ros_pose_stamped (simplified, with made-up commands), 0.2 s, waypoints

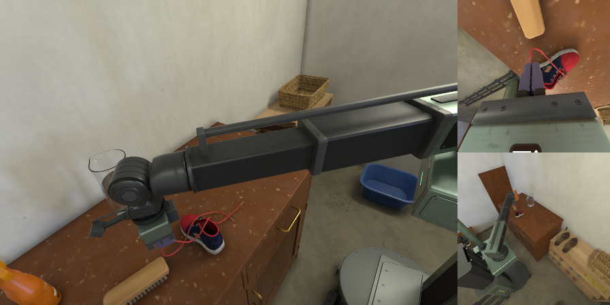R 558 590 295, -1 0 -100, 91 -41 -1, 1. Camera 247 675 724, 55 -58 -61, -77 -62 -10
pose: {position: {x: 0.5578, y: 0.5899, z: 0.2946}, orientation: {x: -0.840, y: -0.543, z: 0.005, w: 0.001}}
gripper: {position: 0.0010}

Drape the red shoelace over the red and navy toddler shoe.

pose: {position: {x: 0.5578, y: 0.5898, z: 0.2666}, orientation: {x: -0.840, y: -0.542, z: 0.005, w: 0.001}}
gripper: {position: 0.0000}
